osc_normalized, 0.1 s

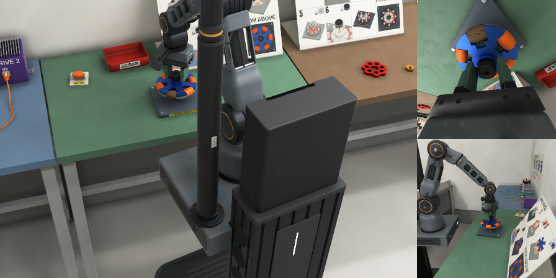R 433 21 103, 0 -1 -100, 74 67 -1, 41. Base. Camera -918 626 1207, 65 -35 -68, -46 -89 2

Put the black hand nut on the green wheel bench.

[0.000, 0.000, 0.000, -0.001, -0.001, -0.353, 0.12, 0.000, 0.000, 0.000]
